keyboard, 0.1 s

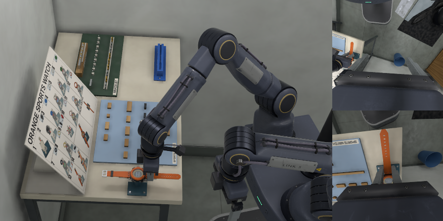R 28 1316 878, 0 100 0, -1 0 -100, 22. L 212 1063 640, 0 100 0, 25 0 -97, 110. Base. Camera 1384, 5 75 66, 100 -6 0

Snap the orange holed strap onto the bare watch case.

R> r2 z15
